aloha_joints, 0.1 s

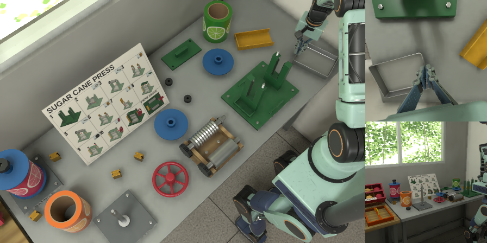R joints 34 53 -13 91 17 38 17, 423 -371 810, -1 1 -100, 95 30 0, 2. Torso joints 385. Base. Camera 73 539 1982, 32 -25 -91, -64 -77 -1
[0.597, 0.933, -0.228, 1.585, 0.300, 0.666, 0.293, 0.02, 0.385, 0.000, 0.000, 0.000]

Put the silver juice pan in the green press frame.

[0.590, 0.894, -0.237, 1.597, 0.292, 0.692, 0.297, 0.00, 0.385, 0.000, 0.000, 0.000]
